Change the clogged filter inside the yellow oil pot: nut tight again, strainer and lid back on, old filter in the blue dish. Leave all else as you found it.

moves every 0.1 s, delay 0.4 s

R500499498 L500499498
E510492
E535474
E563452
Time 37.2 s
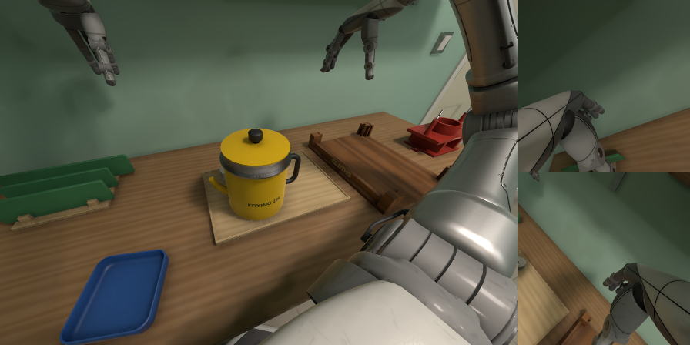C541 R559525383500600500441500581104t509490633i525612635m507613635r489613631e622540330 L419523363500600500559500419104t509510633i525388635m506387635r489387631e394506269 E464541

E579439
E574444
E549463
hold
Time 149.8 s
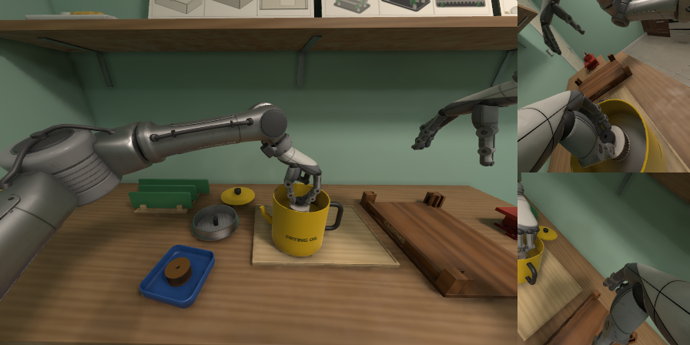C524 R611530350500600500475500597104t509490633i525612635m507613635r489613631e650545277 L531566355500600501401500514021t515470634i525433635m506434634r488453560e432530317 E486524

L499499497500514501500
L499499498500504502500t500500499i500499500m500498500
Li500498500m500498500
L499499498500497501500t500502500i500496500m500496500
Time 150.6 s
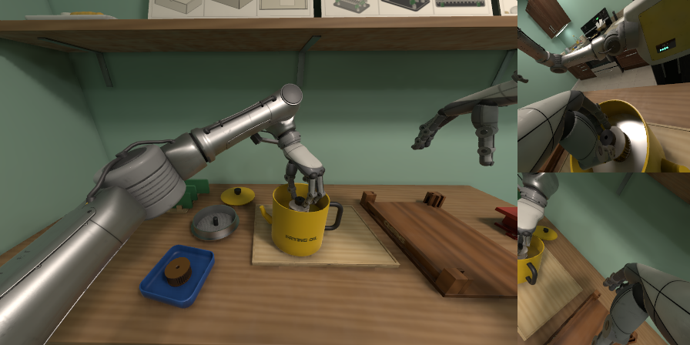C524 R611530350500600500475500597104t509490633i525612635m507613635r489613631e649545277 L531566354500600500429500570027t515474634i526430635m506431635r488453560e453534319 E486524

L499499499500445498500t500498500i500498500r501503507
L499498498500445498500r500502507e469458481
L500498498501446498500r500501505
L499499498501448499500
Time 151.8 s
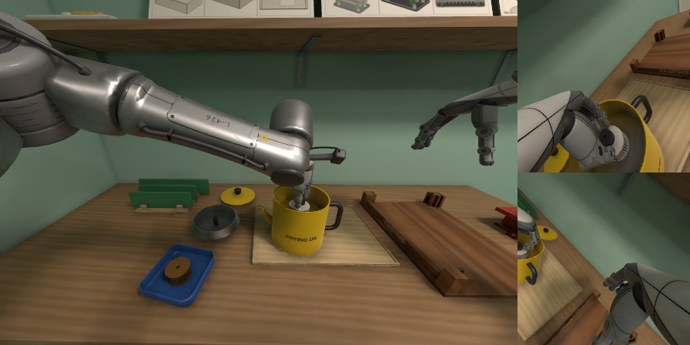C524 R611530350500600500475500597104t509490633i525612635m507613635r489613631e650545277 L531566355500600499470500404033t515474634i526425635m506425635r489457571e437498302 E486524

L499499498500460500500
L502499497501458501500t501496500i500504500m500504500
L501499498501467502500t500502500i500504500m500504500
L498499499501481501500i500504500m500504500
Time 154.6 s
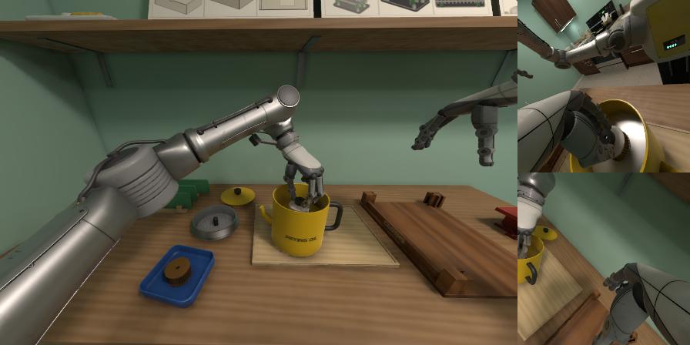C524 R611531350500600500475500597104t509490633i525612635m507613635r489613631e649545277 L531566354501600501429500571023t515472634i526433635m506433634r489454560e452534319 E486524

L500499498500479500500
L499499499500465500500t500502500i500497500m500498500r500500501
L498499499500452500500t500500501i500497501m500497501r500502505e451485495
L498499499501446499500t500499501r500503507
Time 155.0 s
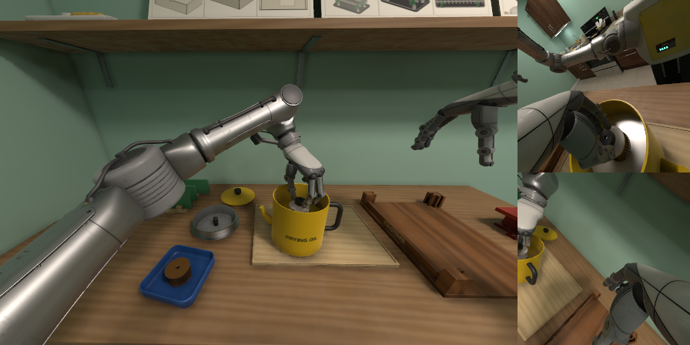C524 R611531350500600500475500597104t509490633i525612635m507613635r489613631e649545277 L531566354500600500427500568028t515474633i526430635m506429635r489454560e451534319 E486524

L499498499501445498500i500498500r500502507e462460482
L500498498501447498500t500499500r500500505
L500499498501449498500r500500504e497441472
L499499498501450498500
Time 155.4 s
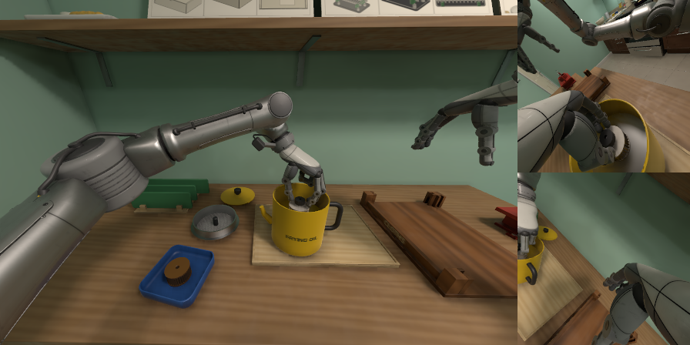C524 R611530350500600500475500597104t509490633i525612635m507613635r489613631e650545277 L531566355498600500400498509033t514475634i526426636m506426635r489456565e433526316 E486524

L498498498501450499500r500500501
L498499499501449499500e535464478
L499499500501447499500
L499499499502456500500
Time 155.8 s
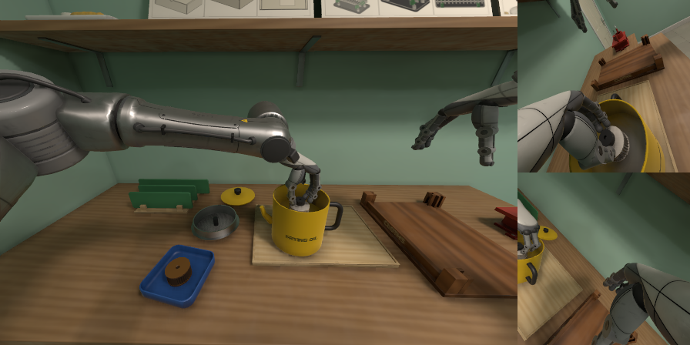C524 R611531350500600500475500597104t509490633i525612635m507613635r489613631e650545277 L531566355499600500422499437033t514474634i526425635m506425636r489457571e430503305 E486524

L500499498502477501500e521500501
L499499499501493501500e502514512
L497499500500490500500t500497500i500502500m500503500e502518514
L498499499500470500500t501495500i500504500m500505500
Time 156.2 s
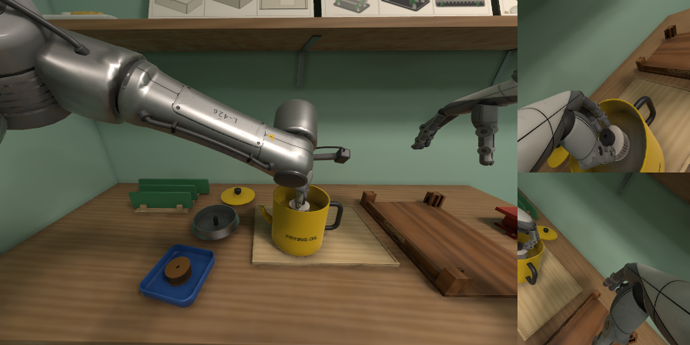C524 R611530350500600500475500597104t509490633i525612635m507613635r489613631e649545277 L531566355500600500483500401033t515474634i526425635m506425636r489457571e444491297 E486524

L500499498500458500500i500504500m500505500
L502499497501461501500t500501500i500504500m500505500
L500499498501473501500t500501500i500504500m500505500
L498499499500487501500i500504500m500501500
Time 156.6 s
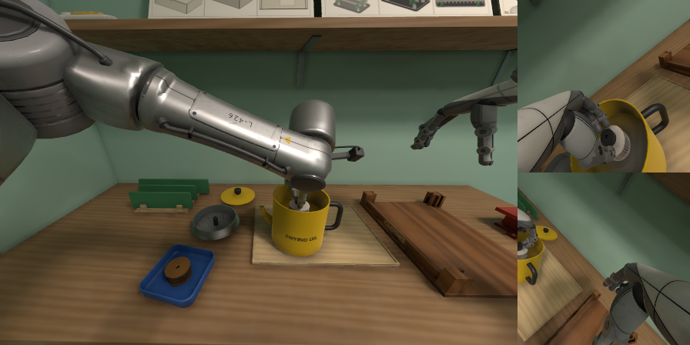C524 R611530350500600500475500597104t509490633i525612635m507613635r489613631e650545277 L530566355501600500509500400028t515472634i526427635m506428636r489457571e449495300 E486524

L498500498500496501500i499505500
L499499498t500497500i499501500m500503499
Lt501492498i499502499m500505498r500500499
L500499498500504500500t501489498i499504499m500506498r500500497
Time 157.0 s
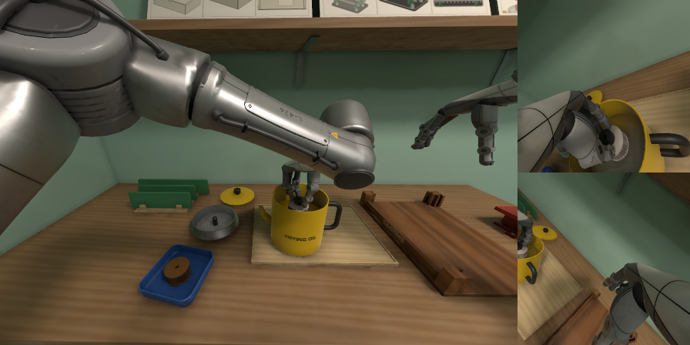C524 R610530350500600500475500597104t509490633i525612635m507613635r489613631e649545277 L530565355500600501547500412025t515472634i526432635m506431636r489457571e459494299 E486524

L500499498500515500500t501490498i499505498r500500497
L500499499500528500500t500491498r500500497
L500499499500541499500t500492498r500500497e458507511
L500499499500551499500t500491498m500506498r500500497
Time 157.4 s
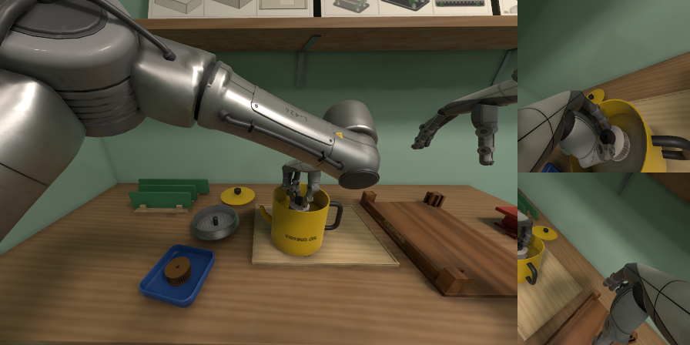C524 R610530350500600500475500597104t509490633i525612635m507613635r489613631e649545277 L530566355499600500547501412022t515470634i526432636m506433635r489457570e460494299 E486524

L500499498500555499500t500489497i499506498m500506497r500499497
L500499498499555499500t500488497m500507497r500499497e455527514
L500499498499553499500t500488497i499507498r500499497
L500498498500552499500t500488496r500499497
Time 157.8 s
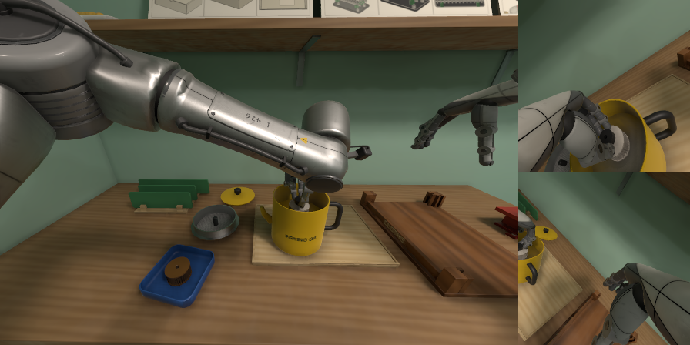C524 R610530350500600500475500597104t509490633i525612635m507613635r489613631e649545277 L531566355499600501491501400021t515470634i525433635m506433636r489457566e444497303 E486524

L501498498500552499500t500488496r500499498e485549523
L500498498500553500500t500488497r500499499e499558526
L499499498499553500500t500487497i499505499r500499499
L500499497499554500500t500487497
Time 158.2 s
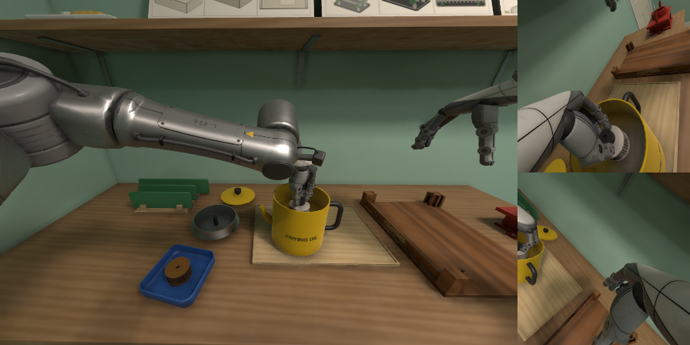C524 R611530350500600500475500597104t509490633i525612635m507613635r489613631e650545277 L531566355499600501422499437021t515470634i525433635m506434635r489455562e428509308 E486524

L500498497499555500500t500487496
L499499497499553501500t500491498i500504499m500505498e557513506
L499499497499543501500t500497499i500501499m500501499
L500498497500530501500t500501500i500499500m500499500
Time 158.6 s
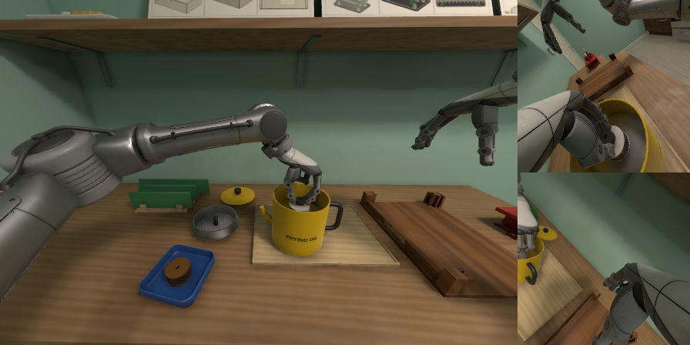C524 R611530350500600500475500597104t509490633i525612635m507613635r489613631e650545277 L531566355500600501401500511021t515470634i525433635m506434635r489454560e432531317 E486524

L499499497500516502500
Li500499500m500499500
Lt500500499i500498500m500498500
L499499498500497501500t500502500i500496500m500496500
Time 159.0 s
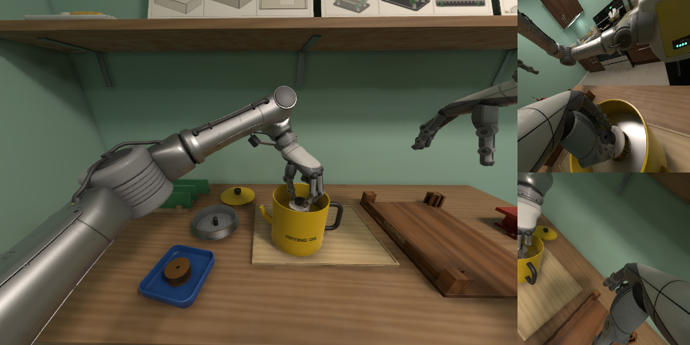C524 R611531350500600500475500597104t509490633i525612635m507613635r489613631e649545277 L531566354502600501427501568023t515472634i526433635m506434635r489454560e450535319 E486524

L499499498500488500500t499504500i500494500m500493500r500501504e488496501
L499499499501475500500i500495500m500494500r500503507
L499498499501460500500r500502508
L498498499500450499500t500499500r500501506e451482494
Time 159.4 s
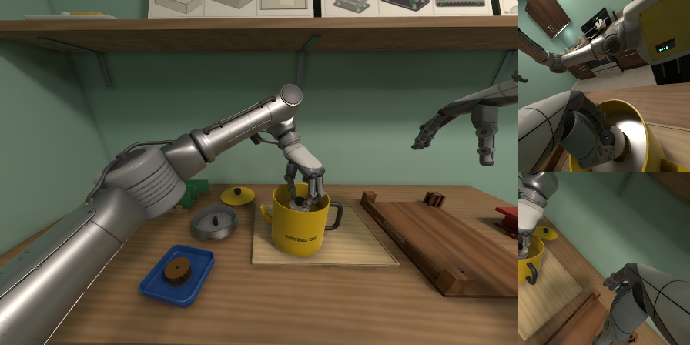C524 R611530350500600500475500597104t509490633i525612635m507613635r489613631e649545277 L531566354500600500429500570027t515474634i526430635m506431635r489454560e453535319 E486524

L498499499500446499500t500498500r500500504
L499499499501445499500t500498500
L500499498501446498500
L499499498501448498500t500499500r500500501
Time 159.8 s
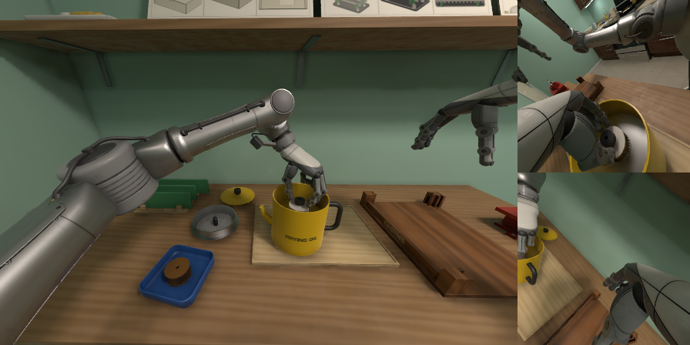C524 R610530350500600500475500597104t509490633i525612635m507613635r489613631e650545277 L531566354499600500403499524035t514476634i526425635m506425635r489456569e436530317 E486524

L499499498501448499500e513452477
L499499499501448499500
L499499499502446499500
L499499499502448500500e544475485
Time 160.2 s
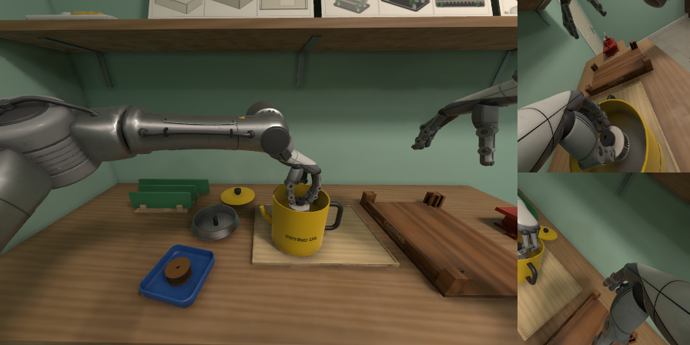C524 R611530350500600500475500597104t509490633i525612635m507613635r489613631e650545277 L531566355499600500415499447033t514474634i526425635m506425635r489457571e427511309 E486524

L499498499501466500500e531490494
L499498499501487501500e510509507
L497499500501495501500m500501500e500517513
L498500500501481500500t501497500i500504500m500504500
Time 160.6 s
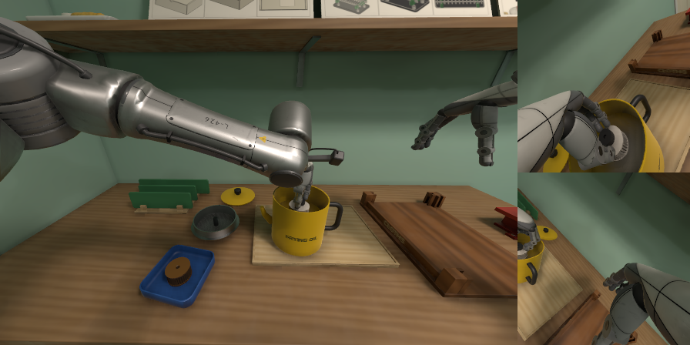C524 R611530350500600500475500597104t509490633i525612635m507613635r489613631e650545277 L531566355500600499477500403033t515474634i526425635m506425635r489457571e441496301 E486524

L499499498500461500500t501496500m500504500
L501498497500458501500i500504500m500505500
L501498497501466501500t500501500i500504500m500505500
L499499499501479501500i500504500m500505500
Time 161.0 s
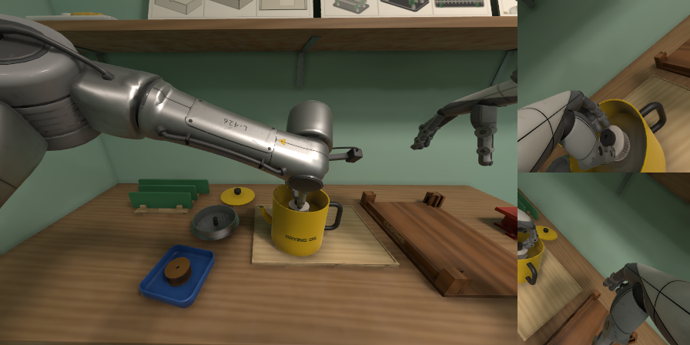C524 R610530350500600500475500597104t509490633i525612635m507613635r489613631e650545277 L531566355501600500500500400031t515473634i526426635m506427635r489457571e445499304 E486524

Li500502500m501500500
Lt500496500m500502499r500500499
L499499498500501500500t501490498i499502499m500503498r500500497
L500499498500509500500t501485496i499505498m499506497
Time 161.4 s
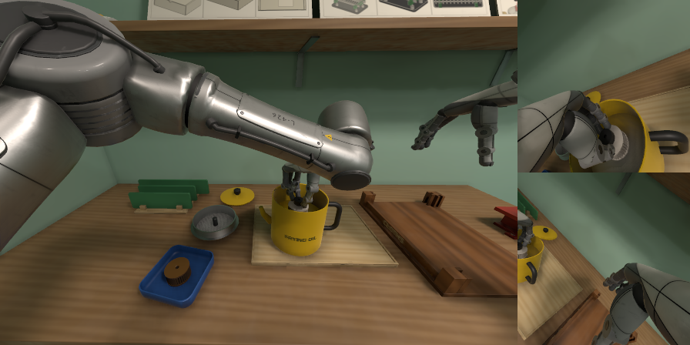C524 R610531350500600500475500597104t509490633i525612635m507613635r489613631e649545277 L530566355500600500548500412025t515472634i526431635m506431636r489457571e458498301 E486524

L500499499500521500500t501487497i499507498m500506498r500500497
L500499499500535500500t501488497m500507498r500500497e466504507
L500499499500547500500t500488497r500500497
L500499499500553500500t500488497m500506498r500500497e449519512
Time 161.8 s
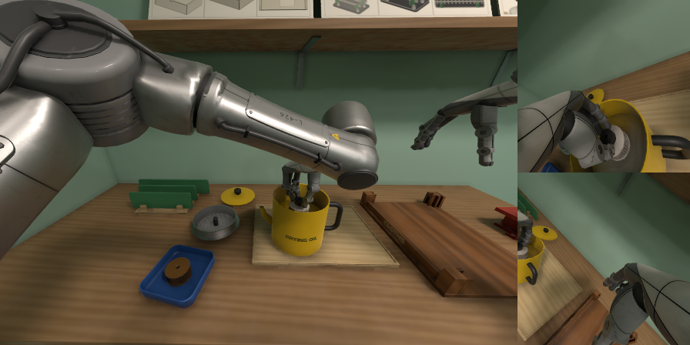C524 R610531350500600500475500597104t509490633i525612635m507613635r489613631e649545277 L530566355500600500544500410022t515469634i525432635m506432635r489456569e458498302 E486524

L500499498500555499500t500488497r500499497
L500499498499555499500t500487497r500499497
L500499498499555499500t500488497r500499497e470532513
L500499498499554499500t500488497r500499498
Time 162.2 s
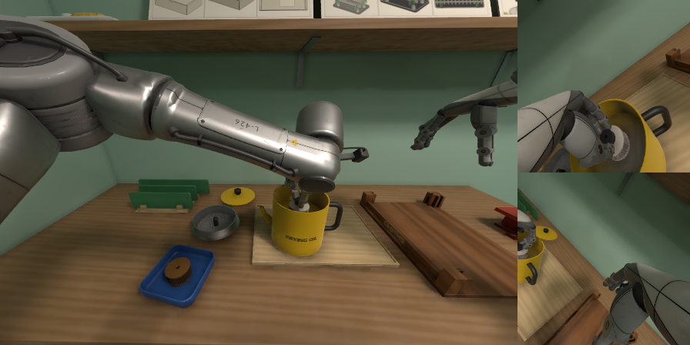C524 R611530350500600500475500597104t509490633i525612635m507613635r489613631e650545277 L531566355498600500481500402021t515470634i526433635m507433635r489456565e440501305 E486524

L500499498499553499500t500488497
L500499498499553499500t500488497r500498499
L500499497499554499500t500487497
L500499497499555500500t500487497
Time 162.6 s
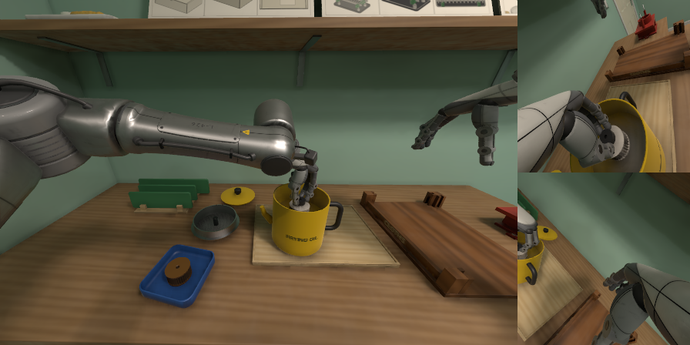C524 R611530350500600500475500597104t509490633i525612635m507613635r489613631e650545277 L531566355498600501416499447021t515469634i526433635m507433635r489455561e427514310 E486524

L500500497499555501500t500488497i499505498m500505498e554519508
L500500497499547501500t500495499i500502499m500502499
L500499496499536501500t500501500i500500501m500499500e549501498
L499499497500521501500i500499500e533498497
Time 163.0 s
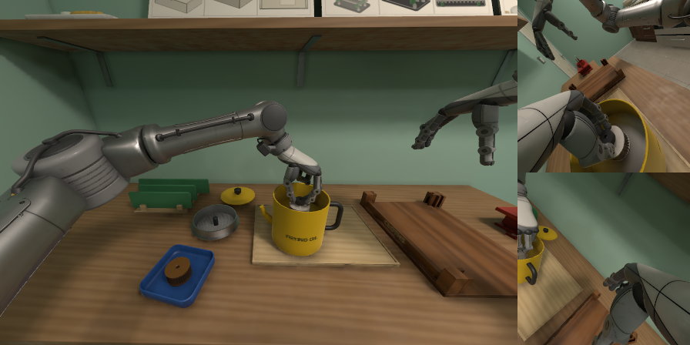C524 R611530350500600500475500597104t509490633i525612635m507613635r489613631e650545277 L531566355500600501401500514021t515470634i526433635m507433635r489453560e430529316 E486524

L499500497500508501500i500499500m500499500
Lt500500499i500498500m500499500
L499499498t500501500i500497500m500498500
L500499498500492501500t499503500i500496500m500496500
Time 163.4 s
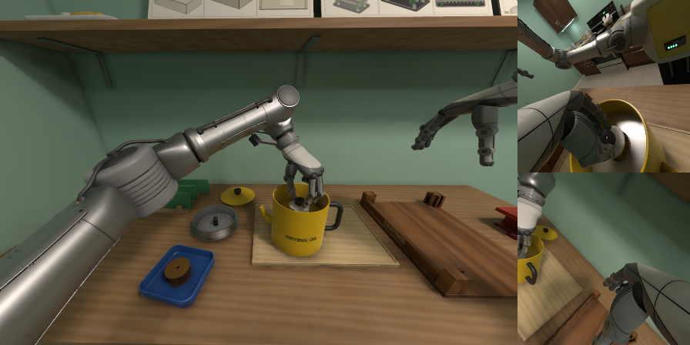C524 R611530350500600500475500597104t509490633i525612635m507613635r489613631e649545277 L531566354501600501429500570024t515472634i526432635m507433635r489453560e452534318 E486524

L500499498500481501500t499503500m500496500
L498499499500466500500t500503499i500498500e461494500
L498498500501453499500t500501500i500499500r500501501
L498498499501447499500t500499500i500498500m500497500r500502505
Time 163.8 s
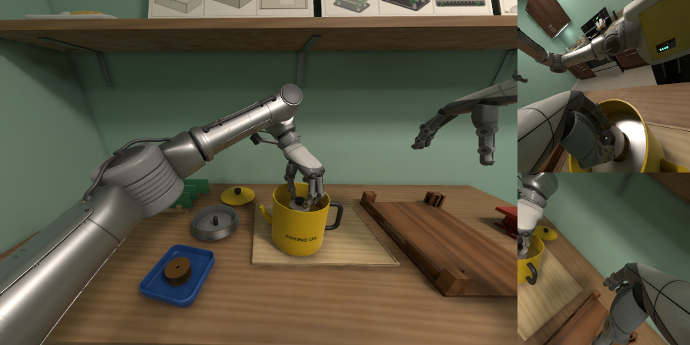C524 R611530350500600500475500597104t509490633i525612635m507613635r489613631e649545277 L531566354500600500427500568029t515474634i526429635m507430635r489453560e451533318 E486524

L499499499501445499500t500498500r500501506e462463483
L499499499501446498500t500498500r500501506
L499499498501449498500i500499500r500501505e495442472
L499499498501450498500r500502504
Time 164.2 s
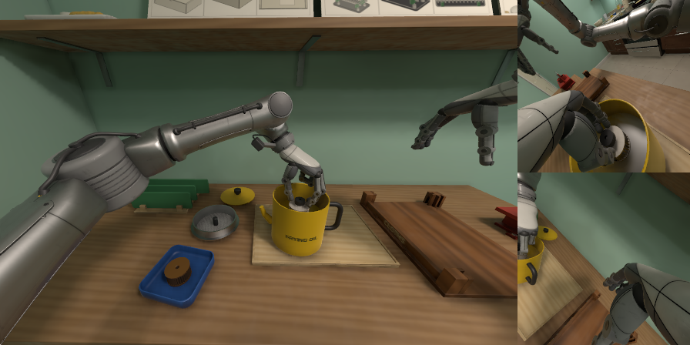C524 R611530350500600500475500597104t509490633i525612635m507613635r489613631e650545277 L531566355498600500401498512033t514476634i526427635m507427635r489454562e433527316 E486524

L499498498501450499500r500501503e523452474
L498499499501449499500
L498499500501447500500e543470481
L499499500501454500500
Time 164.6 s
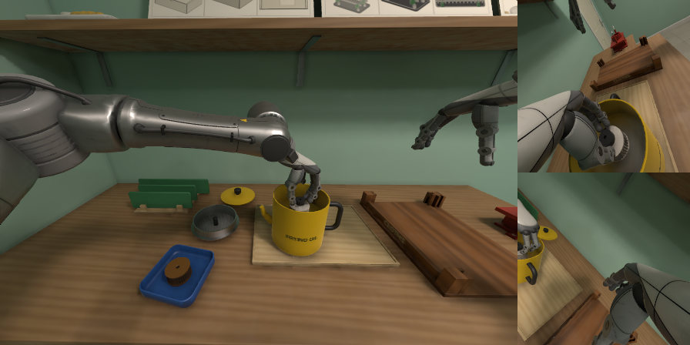C524 R611530350500600500475500597104t509490633i525612635m507613635r489613631e650545277 L531566355499600500421499439033t515474634i526425635m507425635r489456570e429504306 E486524

L500498499502475500500e522498499
Le501513511
L497499500501492501500t500499500i500502500m500502500e500518515
L497500499500472500500t501496500i500504500m500504500
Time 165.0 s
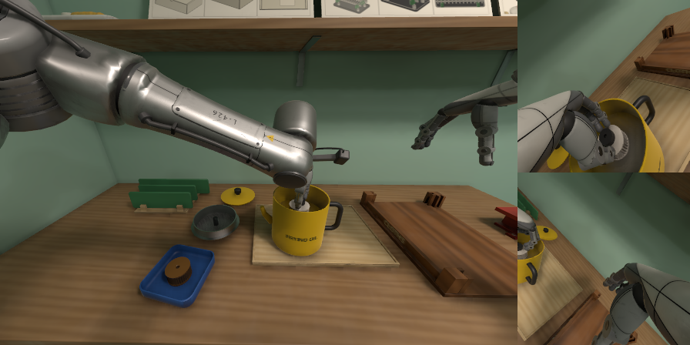C524 R611530350500600500475500597104t509490633i525612635m507613635r489613631e649545277 L531566355500600499482499402033t515474634i526425635m507425635r489456571e444491298 E486524

L500500498500458500500i500504500m500504500
L502498497500460501500t501497500i500504500m500504500
L500498497500471501500t500502500i500504500m500504500
L498499499501485501500i500504500m500504500
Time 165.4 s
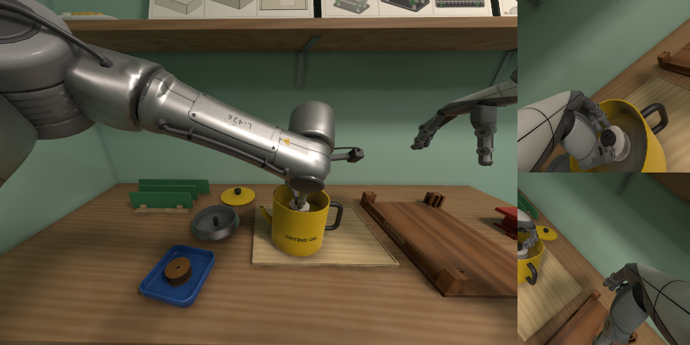C524 R611530350500600500475500597104t509490633i525612635m507613635r489613631e650545277 L531566355501600500507500400030t515473634i526427635m507427635r489456571e448496301 E486524

Lt500499500i499500500m500501500
Lt501492499i499502499m500502499r500500499
Lt501486498i499505499m500504498r500500497
Lt501485496i499506498m500506497
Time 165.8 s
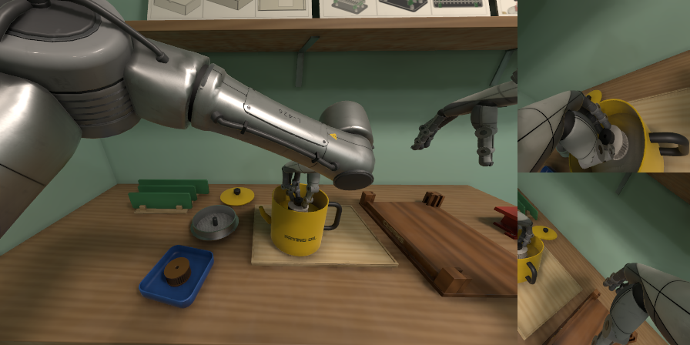C524 R610531350500600500475500597104t509490633i525612635m507613635r489613631e649545277 L530566355500600500549500413026t515473634i526431635m507431635r489456571e460495299 E486524

L499499499t501486497i499508498m500506498r500500497
L499499500t501487497m500507498r500500497
Lt501487497r500500497
Lt501486496m500505498r500499497
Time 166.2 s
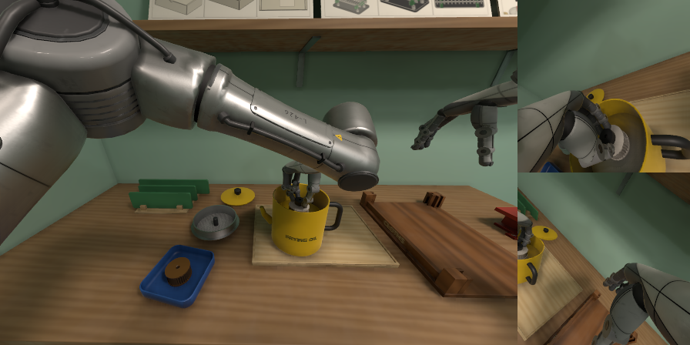C524 R610531350500600500475500597104t509490633i525612635m507613635r489613631e649545277 L530566355500600501549501413021t515469634i525432635m507432635r489456569e461495299 E486524

Lt501485496r500499497
Lt501485496r500499497
Lt501485496r500499497
L500499499500508500500t501485496
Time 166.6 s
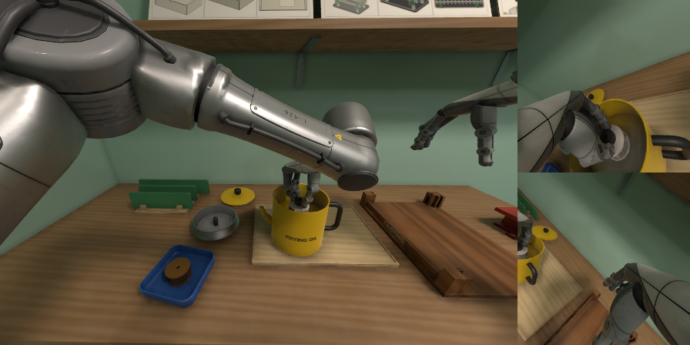C524 R610531350500600500475500597104t509490633i525612635m507613635r489613631e649545277 L530566355500600501549501413021t515470634i525433635m507433635r489456565e461495299 E486524

L500499500500520500500t501485496r500499498
L500499500500534500500t501486496r500499499
L501499499500546500500t501485496e454510511
L501499499499554499500t501485496
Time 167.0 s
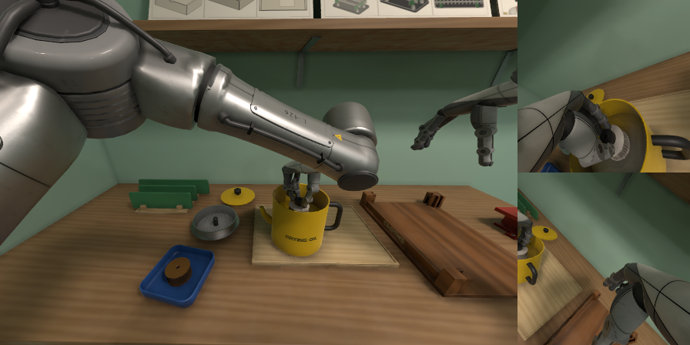C524 R611531350500600500475500597104t509490633i525612635m507613635r489613631e649545277 L530566355500600501548501412021t515470634i525433635m507433635r489455561e461495299 E486524

L501499499499556499500t501485496e449524514
L501499498500554499500t501485496
L501499498500553499500t501485496
L501499498500553499500t501485496
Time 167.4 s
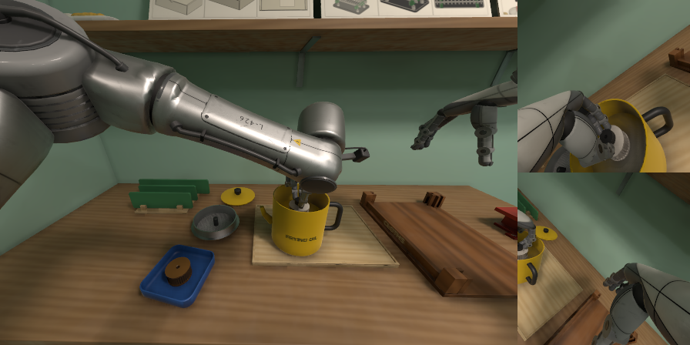C524 R611530350500600500475500597104t509490633i525612635m507613635r489613631e650545277 L531566355499600500483500401021t515470634i525433635m507433635r489454560e442499304 E486524

L501499498500552499500t501485496e490554524
L501499498499553499500t501485496
L500499498499554500500t501485496
L501499497499555500500t501485496
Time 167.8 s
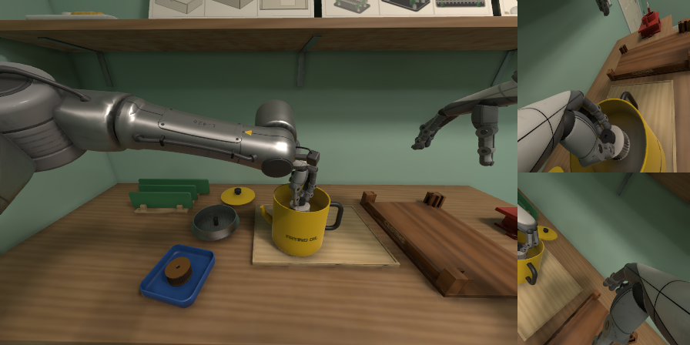C524 R611530350500600500475500597104t509490633i525612635m507613635r489613631e650545277 L531566355498600501418499443021t515470634i525433635m507433635r489454560e427511309 E486524

L500499497499555500500t501485496e553523511
L500499497499549500500t500492498i500503499m500502499
L500499496499538501500t500501500i500501500m500500501e552501499
L500499496499524502500i500499500m500499500e540496497
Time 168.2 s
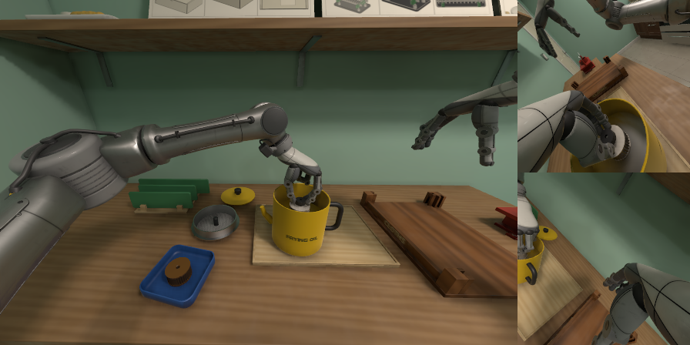C524 R611530350500600500475500597104t509490633i525612635m507613635r489613631e650545277 L531566355500600502402499520021t515470634i525433635m507434634r489454560e434532318 E486524

L499499497500511502500m500499500
Lt500499500i500498500m500498500
Lt500500499m500498500
L499499498500494501500t499504500i500495500m500495500
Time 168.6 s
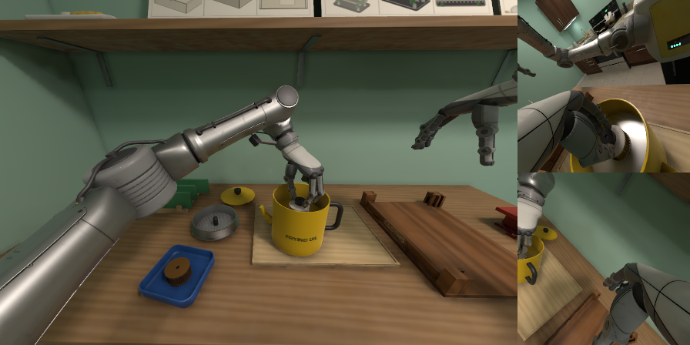C524 R611530350500600500475500597104t509490633i525612635m507613635r489613631e649545277 L531566354501600500428500570024t515472634i526432635m507433635r489454560e452534319 E486524

L500499498500483500500i500495500m500494500r500502505
L499499499500469500500i500496500
L498499499500455500500t500499500i500498500r500501507e452489497
L498498499501448499500r500501506
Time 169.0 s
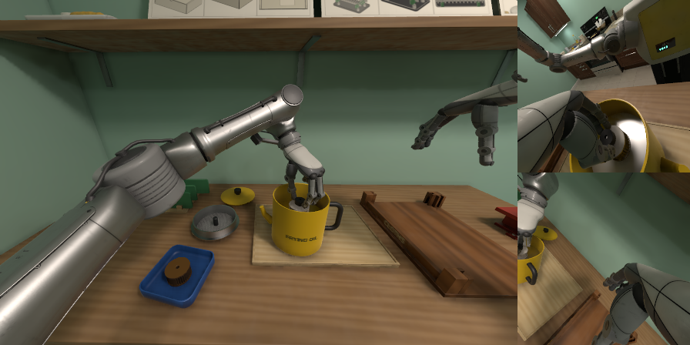C524 R610530350500600500475500597104t509490633i525612635m507613635r489613631e649545277 L531566354500600500428499569028t515473634i526429635m507430635r489454560e452534319 E486524

L499498498501445498500m500499500r500501505e457466485
L500499498501446498500t500499500
L500499498500448498500
L499499498501449498500r500500501e504452477
